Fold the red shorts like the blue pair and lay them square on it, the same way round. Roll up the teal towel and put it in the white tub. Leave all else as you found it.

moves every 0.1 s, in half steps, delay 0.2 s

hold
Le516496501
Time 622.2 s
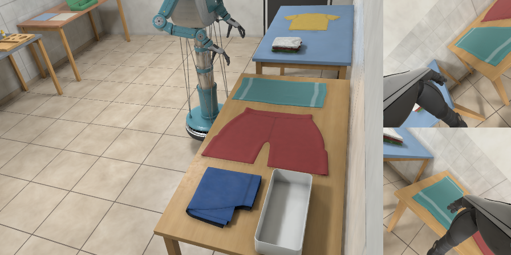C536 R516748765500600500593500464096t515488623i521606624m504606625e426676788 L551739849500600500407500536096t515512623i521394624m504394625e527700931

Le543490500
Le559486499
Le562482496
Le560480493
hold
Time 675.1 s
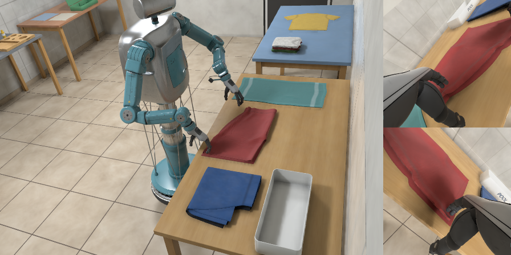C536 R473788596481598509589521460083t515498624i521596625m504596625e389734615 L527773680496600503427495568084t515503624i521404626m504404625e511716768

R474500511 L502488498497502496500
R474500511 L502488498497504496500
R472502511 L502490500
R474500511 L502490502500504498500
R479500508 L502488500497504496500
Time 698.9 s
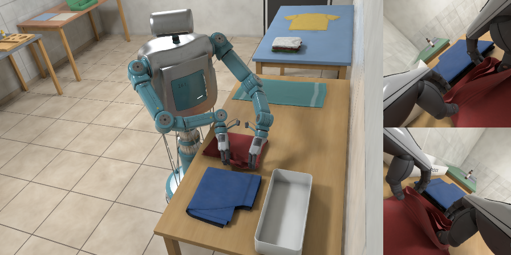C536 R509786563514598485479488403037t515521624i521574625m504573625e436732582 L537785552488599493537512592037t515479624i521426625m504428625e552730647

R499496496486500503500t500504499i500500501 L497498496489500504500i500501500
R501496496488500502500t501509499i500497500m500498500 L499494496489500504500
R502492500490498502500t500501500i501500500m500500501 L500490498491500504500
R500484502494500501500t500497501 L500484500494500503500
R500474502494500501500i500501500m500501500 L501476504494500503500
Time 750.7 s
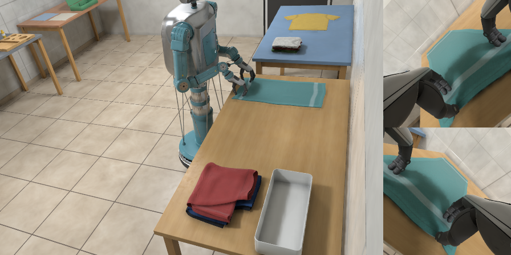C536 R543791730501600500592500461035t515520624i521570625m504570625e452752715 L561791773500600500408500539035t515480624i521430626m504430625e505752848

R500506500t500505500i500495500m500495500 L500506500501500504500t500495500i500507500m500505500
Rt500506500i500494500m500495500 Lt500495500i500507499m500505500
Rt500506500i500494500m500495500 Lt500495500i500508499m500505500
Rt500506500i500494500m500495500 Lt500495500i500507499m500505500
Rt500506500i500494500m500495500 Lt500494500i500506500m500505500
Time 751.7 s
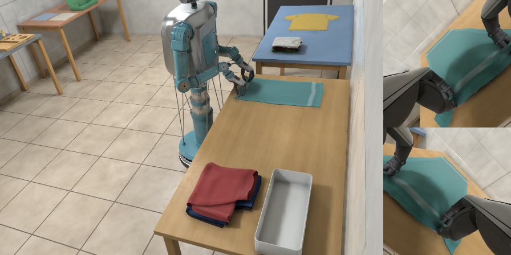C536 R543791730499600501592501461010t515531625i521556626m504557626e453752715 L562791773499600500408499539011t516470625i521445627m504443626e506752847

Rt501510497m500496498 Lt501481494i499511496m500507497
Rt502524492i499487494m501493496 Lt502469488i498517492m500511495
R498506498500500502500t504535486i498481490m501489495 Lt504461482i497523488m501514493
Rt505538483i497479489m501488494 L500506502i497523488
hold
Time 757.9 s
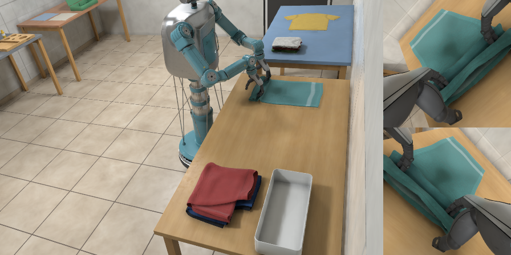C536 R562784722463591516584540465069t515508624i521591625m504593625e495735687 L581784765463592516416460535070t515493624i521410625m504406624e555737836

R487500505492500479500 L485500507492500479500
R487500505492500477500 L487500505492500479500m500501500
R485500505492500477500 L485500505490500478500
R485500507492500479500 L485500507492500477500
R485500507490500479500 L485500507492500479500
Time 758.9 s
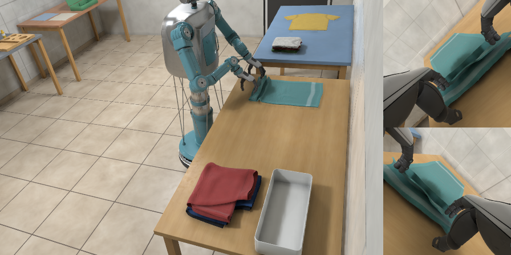C536 R557783724500600500592500461063t515508624i521585625m504586625e479741685 L575783767500600500408500539063t515492624i521415626m504414625e546742850

hold
hold
hold
hold
R507504497t500506500i500495500m500495500 L507506497t500494501i500504500m500505500
R515510495500500502500 L515510495500500502500
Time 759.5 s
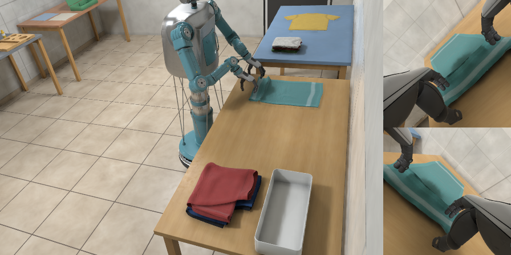C536 R557783724500600500592500461063t515508624i521585625m504586625e479741685 L575783767500600500408500539063t515492624i521415626m504414625e546742850

R519512492m500495500 L519512492t500495500i500504500m500505500
R521512492500500500500t500508500i500495500 L519512492500500500500t500496500m500501500
R519510492500500498500t500501500i500499500 L519510490t500487498i500508499m500504499
R517512493 L519510492t500498500i500502500m500501500
R511514496 L513514495t500503500i500499500
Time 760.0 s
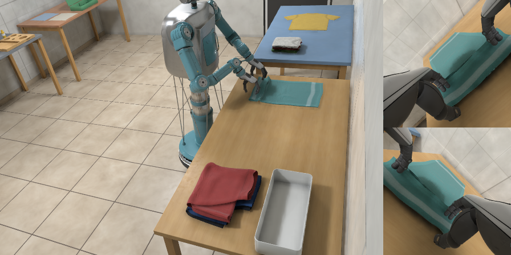C536 R561785722499600500592501461049t515516624i521579625m504581625e481741686 L579785765499600500408499539051t516486624i521419626m504419625e546742848

R506516499 L504516499i500497500
R500516500 L498516500m500499500
R500516500 L498516500
R500518500 L500518500
R500518500 L500518500e502498500
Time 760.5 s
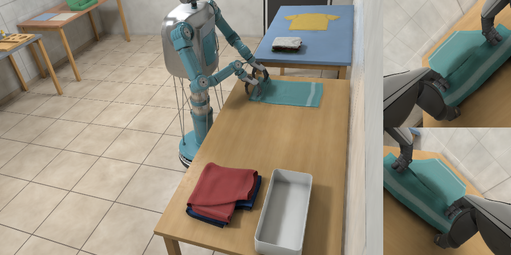C536 R563789721500600500592500461051t515514624i521580625m504580625e481741687 L581789764500600500408500539051t515486624i521420625m504420625e546742847

R498510500
hold
Rm501500500
Ri501501500 Lm500499501
Li501499501
R502506498501500504500t500505500i500495500m500495500 L502506500503500504500t500494500i500505500m500505500
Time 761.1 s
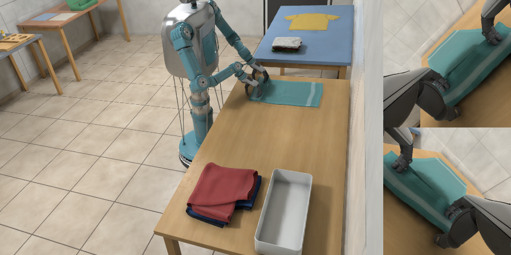C536 R563791721501600500592499461051t515514624i521580625m504580625e481741687 L581791764500600500408501539051t515486624i521421625m504420625e546742847

R504504497504500509500t500511500i500489500m500489500 L506504499503500507500t500488500i500511500m500510500
R507502497505500513500t500512500i500488500m500489500 L507504497507500513500t500488500i500512500m500512500
R507502497505500515500t500510500i500489500m500489500 L508504499507500517500t500493500i500508500m500508500
R507502497507500517500t500507499i500495499m500498500 L506504499507500517500t500492498i500506499m500502499
R506502497508500519500t501519494i499487496m500494498e528488499 L506504499508500519500t501479494i500514496m500506498
R507502497508500521500t503530489i499480493m500490497 L508502499508500521500t503468488i499520493m500510497
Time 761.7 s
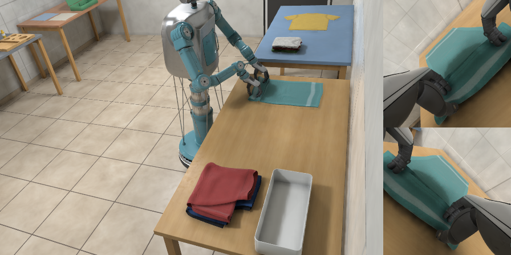C536 R565790721494600502592506461029t515525624i521569625m504569625e484741687 L583790764494600503408493538030t516476624i521431625m504431625e549741844

R509500496508500523500t503527489 L509502496508500523500i499518494
R509498496510500522500t502517493i500488496m500493498 L509500496510500522500t502483493i500512496m500508498
R509498496510500522500t501512495i500489497m500497500 L510498498510500522500t501493498i500508498m500504500
R511498496509500525500t500507498i500493499m500499501 L511496496511500524500t501500501i500505499m500501501
R511498496509500527500t500503500i500496500m500500501 L511498496511500526500t499520507i500490503m500491504
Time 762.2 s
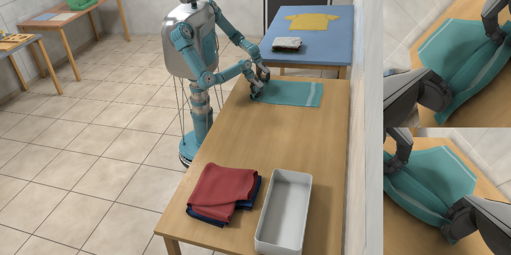C536 R566790720476597510589526462002t517542620i520558623m504559622e492737688 L584790763476597510411474537000t516452617i520444622m504442622e553739838

R511498494511500528500t499501501i500497500m500500501 L511498496511500528500i501489503m500489504
R509498494510500522500t499499501i500498500m500501501 L509498496508500523500i501491503m500489504
R506500497506500511500t499498501i500499500 L506500497504500511500i501494502m500491503
Rt499497501m500501501 Li500495501m500492502
Rt499497501i500500501
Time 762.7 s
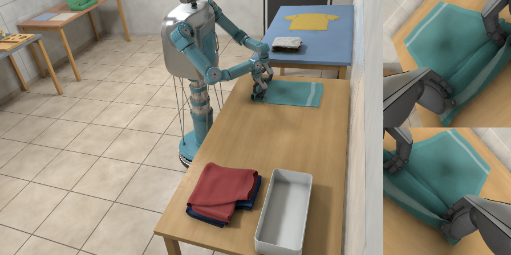C536 R568789719456588518581548466004t516540622i521558624m504559623e502733691 L586789763456588518419453534015t515468624i521437625m504437624e558734829

L500500500
hold
hold
Rt500501500m500500501
Lm500497502
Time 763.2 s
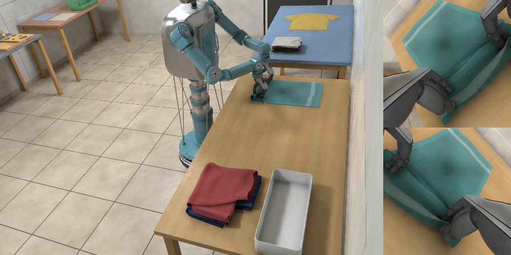C536 R568789719454587520580550467008t516536624i521558625m504559624e502733692 L586788762454587520420450534023t515472625i521434625m504433626e559734828

Lt500501499i500497500m500496501
L498504502499500496500t500507500i501491500m500491501
Rt500499500 L495502505496500491500t500512500i501484500m500483500
R500500500 L493502507493500487500t500512500i500481499m500480499
L491502506493500485500i500483499m500482499
L491504506495500485500t500504500i500487499m500486499
L491504506495500487500i500491500
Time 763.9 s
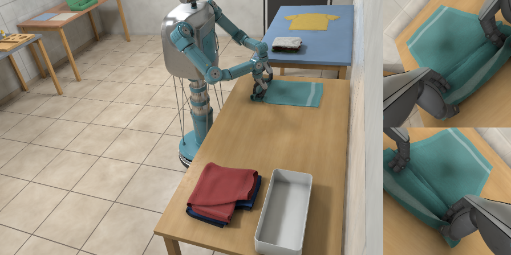C536 R568789719454587520580550467008t515535624i521558625m504558625e502733692 L585788763460590517417457535047t515483624i521421625m504421625e558735831

L489508506492500481500m499495500
L489512506489500472500i500497501m499498501
L487514507485500466500i500499501m499500502
L487516507485500464500i500501501m500502502
L489518506487500466500i500502501m500504502
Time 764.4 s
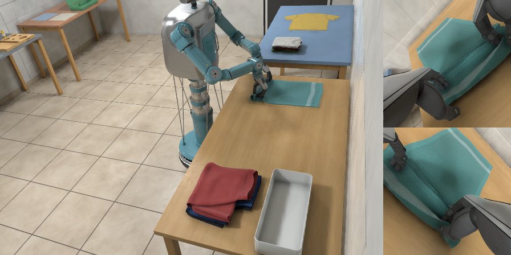C536 R568789719454587520580550467008t515535624i521558625m504558625e502733692 L584788763476596510411473538057t515485624i521414625m504412624e553738838

L487518507488500468500i500503500m500505501
L489514506490500479500i500503500m500506500
L493510503497500493500i500504500m500506500
Li500504500m500506500
Li500504500m500506500
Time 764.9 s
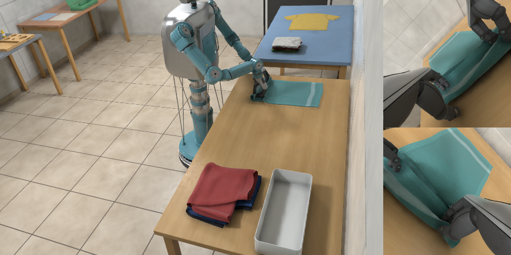C536 R568789719454587520580550467008t515535624i521558625m504558625e502733692 L582791764504600498408505539054t515485624i521417625m504416626e545742847

Li500504500
Lm500505500
Lm500504499
Rt500504499i500498499m500499500 Lt500497500i500505500m500506500
Rt501515496i500491497m500496499 L498508500500500500500t500496500i500505500m500506500
Rt503525490i499484493m500492496 L500506500t500495500i500506500
Rt503529486i499481491m500491495 L502506500500500500500t500496500i500506500m500506500
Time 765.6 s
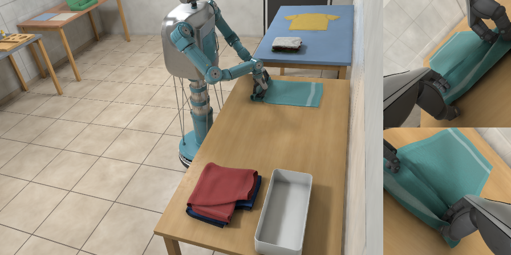C536 R568789719454587520580550467008t515535624i521557625m504558625e502733692 L582791764505600498408505539049t515485624i521421626m504422625e545743847

Rt503528486m501491496 L502508500t500496500i500506500m500506500
Ri500481491 L502506500500500500500t500496500i500506500m500506500
L502506500500500498500t500496500i500506500m500506500
Rt504528486i502480491 L502508500498500498500t500495500i500506500m500506500
Rt503528486m500491496 L500506500498500498500t500495500i500506500m500506500
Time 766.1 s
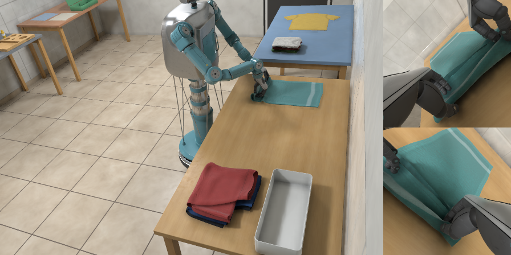C536 R568789719454587520580550467000t515540623i517556624m504555624e502733692 L584791763506600498408507539034t515479625i521429626m504430626e545743847

L500506500500500498500t500495500i500507500m500506500
Rt502529486 L502508500500500498500t500495500i500507500m500506500
L502506500497500496500t500495500i500507500m500506500
Ri497480491 L500506500497500494500t500495500i500508500m500506500
L500508500497500494500t499494499i500508499m500506499
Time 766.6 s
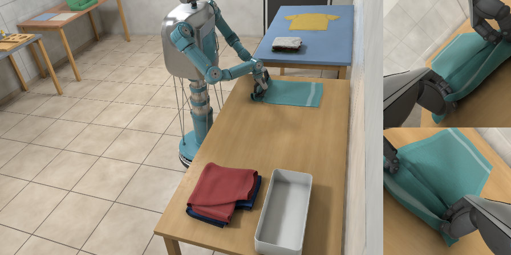C536 R568789719454587520580550467000t517540623i522555625m505554624e502733692 L585791763510599496408510539020t516472625i521437626m504437626e545743847

Rm500491496 L500508500497500493500t499494499i500509499m500506499e499500504
Rt501529485i495480490 L500508500496500489500t499494500i500509499m500506500
L500508500496502489500t499495500i500508499m500505500
Ri495479490 Lt499494500i500507498m500505500
L498510500500500498500t499499499i500504499m500506499
